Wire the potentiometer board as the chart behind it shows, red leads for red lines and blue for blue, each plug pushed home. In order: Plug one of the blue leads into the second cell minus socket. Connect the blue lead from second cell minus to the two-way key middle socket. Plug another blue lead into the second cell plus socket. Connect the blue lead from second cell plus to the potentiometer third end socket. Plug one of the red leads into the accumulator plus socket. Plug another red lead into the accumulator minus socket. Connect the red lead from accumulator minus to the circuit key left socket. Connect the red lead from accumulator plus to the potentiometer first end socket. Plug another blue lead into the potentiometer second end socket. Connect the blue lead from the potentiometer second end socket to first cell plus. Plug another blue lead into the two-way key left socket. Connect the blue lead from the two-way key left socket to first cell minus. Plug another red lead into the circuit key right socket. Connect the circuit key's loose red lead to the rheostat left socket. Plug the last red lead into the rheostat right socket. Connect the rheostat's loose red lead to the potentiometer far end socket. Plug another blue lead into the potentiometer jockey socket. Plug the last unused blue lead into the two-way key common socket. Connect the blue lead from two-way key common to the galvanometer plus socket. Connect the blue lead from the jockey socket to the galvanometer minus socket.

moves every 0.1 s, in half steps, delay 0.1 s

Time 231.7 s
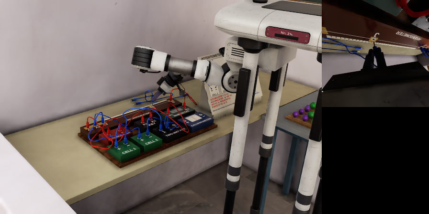C525 R494694695438577514477500403010e487615615

R497504501499500504500
R495508502
R495510502499500504500
R497512501
R500514500
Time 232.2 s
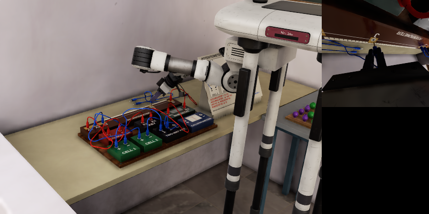C525 R493696695436575514477498403010e487615617

R500516500
hold
R500508500
hold
hold
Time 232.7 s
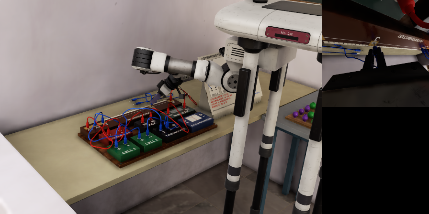C525 R493698695436575514477498403010e487617618

hold
R500510500
R500520500
R498530499
R498530499
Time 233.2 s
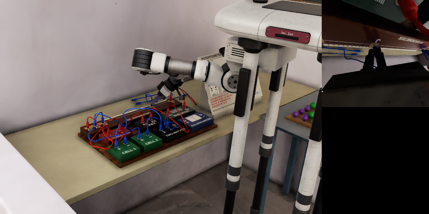C525 R493700695435575514477499403010e487618618

R498526499
hold
hold
hold
hold
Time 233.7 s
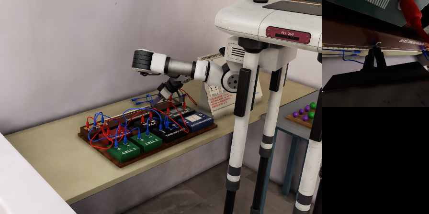C525 R493702695434574514477499403010e487619619

R500510500
R498504499500500496512
hold
R500502500
hold
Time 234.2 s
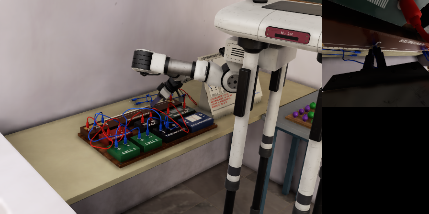C525 R493702695435575514477499403010e487619619

hold
hold
R503496499
R521476495
R540450490
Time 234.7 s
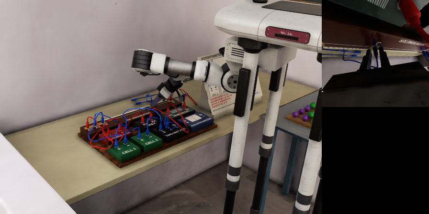C525 R494701695436575514477499403022e487619618

R549424489e503466497
R545408489500498500500
R527398497500488496500
R509394505499476491477
R498404510497458484500
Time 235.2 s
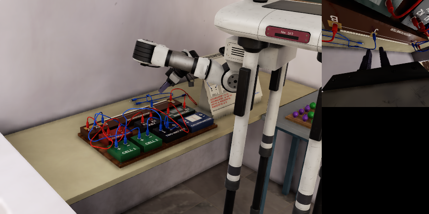C525 R504679693437577511483500401022e489609618

R498416512498442476500
R496426516502434473500e517462530
R493430519505434474500e518460526
R490432520509434476500
R490436522511434476500
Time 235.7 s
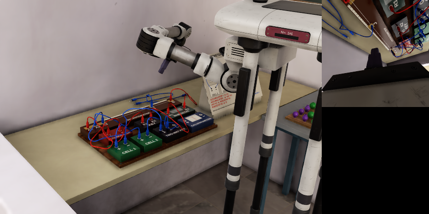C525 R503657697457589484536500407000e492599624

R486442525513434477500
R483448528516434480500
R481456527517434483500
R481460529521436484500
R478468530522436487500
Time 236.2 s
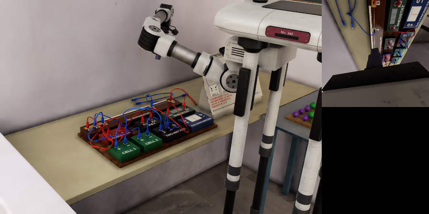C525 R499643704487597480583500445000e494598627

R477476532523434490500
R475486531526434493500
R475494531527434497500
R475502531526434499500e490516481
R475510531525434501500e489522479
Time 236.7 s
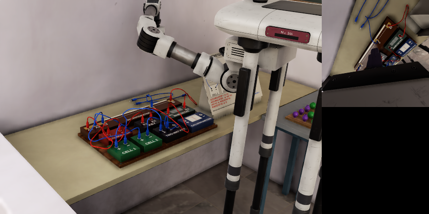C525 R493639711500600498600500496000e493598624

R475520531526434505500e491516479
R475528531524434509500
R477538528523434513500
R477546526522434515500
R477554526520434516500
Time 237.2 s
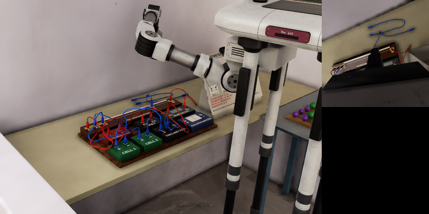C525 R487645719488598518584500554000e491601620

R478560524516434519500
R481568521516434521500
R484574520512434524500
R485578516508434524500
R486582514505434526500e515532585
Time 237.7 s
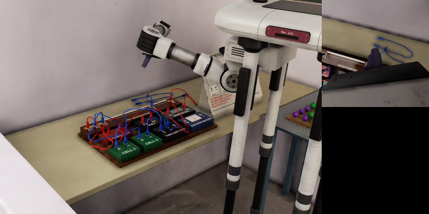C525 R481664726455588515532500595000e492601627

R488584510503434527500
R492586510501432526500
R495586507496432526500e543554612
R496586505493434525500e553566614
R497590503490440522500
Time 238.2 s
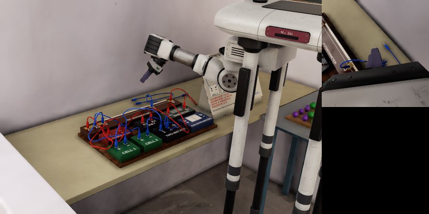C525 R478684728437576486478500598000e499612652

R499596502491450518540
R500582500493470512540
R500560500496488505540
R500530500500496500540
R500512500500500500536
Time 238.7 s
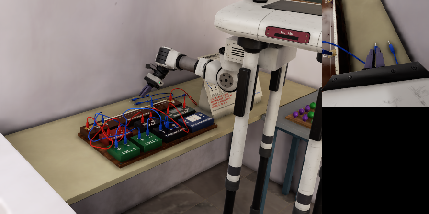C525 R477704729437565458445500583006e511631671

R500500500
hold
hold
hold
hold
R489512494501504498485
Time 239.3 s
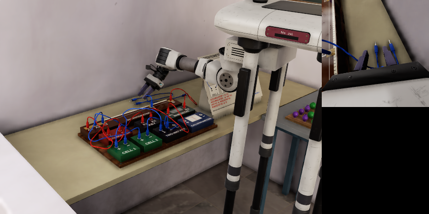C525 R477706729437565458445500583042e512632671

R482522487501506496500
R482528487501508496500
R486528491503508499500
R491528495501506498500
R495524496
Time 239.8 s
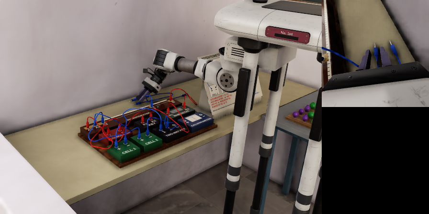C525 R474711727436567462449500586027e508633667

R499516497
R500510500
hold
hold
hold
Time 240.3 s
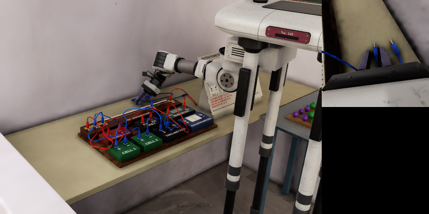C525 R473714726436567463450500587027e508635667

R500506500501500498473
hold
hold
R500506500500500500500
hold
hold
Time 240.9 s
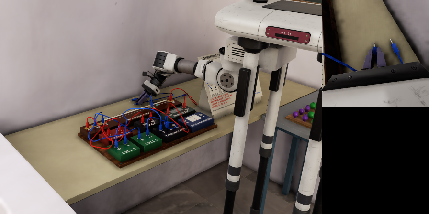C525 R473714726436567463450500587010e508635667

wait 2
R501474498501502498500
R502442494502508494500
R504416491508524486500
R510414485510540478500
R515416476511548472500
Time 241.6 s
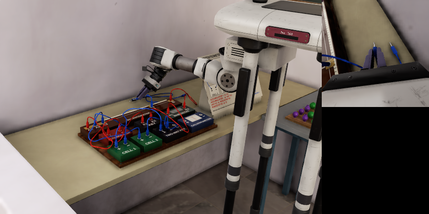C525 R474704725436571470457500591010e503626661

R520420469508552469500
R526420459505554465500
R534420451503556465500
R540422440498558465500
R544428433494558464500
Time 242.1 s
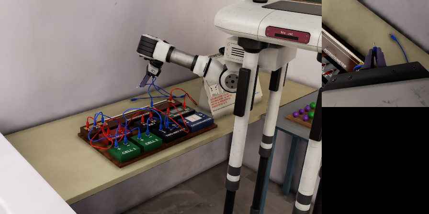C525 R480683716453588502504500600010e491607630

R550436425490558464500
R554444418487558465500
R558456413482560468500
R562466410480560469500
R563476406476560472500
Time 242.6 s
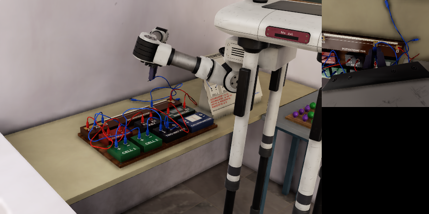C525 R494667695485599509554501584010e490601601

R563486406474560473500
R562496410471558476500
R558506413467558479500
R554518418465560485500
R550526423464560488500
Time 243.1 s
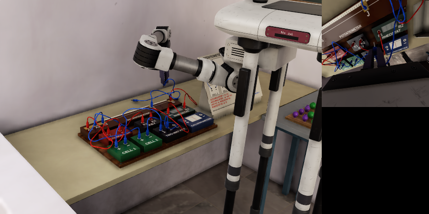C525 R510665671507599486590500544010e491603591

R544534433463558490500
R539542442463558495500
R533548453464560499500e498484572
R525554462464558504500e501480588
R518564470465556508500
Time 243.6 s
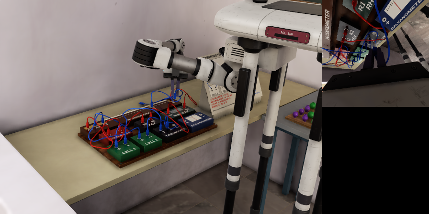C525 R521673655498589455600500497010e490603601

R512572479471550508500e501518601
R508566490483530506500e506504579
R502552494495512502500e505506543
R493536491500502500500e499510508
R485526488
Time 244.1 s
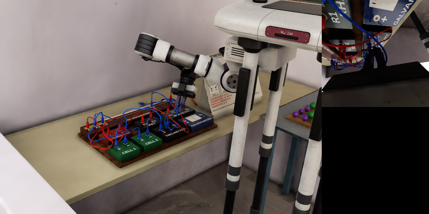C525 R524691649472575440591500458010e491604623

R482516487
R485508488
R491504490
hold
hold
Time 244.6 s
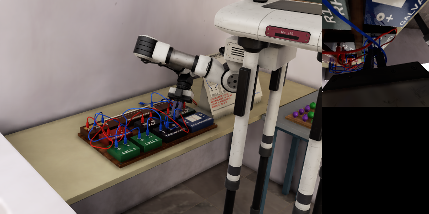C525 R521695646472575440591500458010e490605619

hold
hold
hold
hold
hold
R500506500
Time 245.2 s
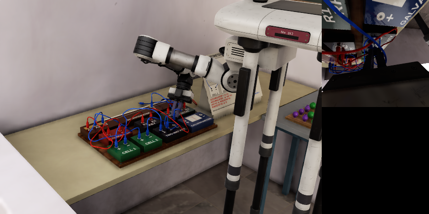C525 R520695646472575440591500458010e490605619

R500510500
R500508500
hold
hold
R500500500
hold
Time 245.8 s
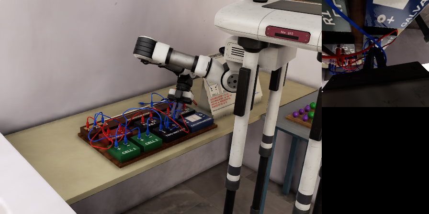C525 R520696646472575440591500458010e489606620

hold
hold
R501500503497500501500
R502500505494500504500
R502502505495500502500
R501504503
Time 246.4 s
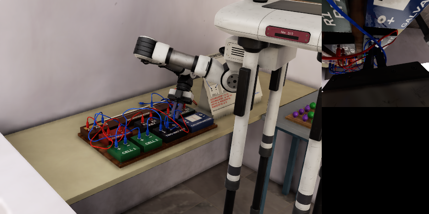C525 R520696647471574439591500458010e490607622

R500508500
R500514500
hold
R500504500
hold
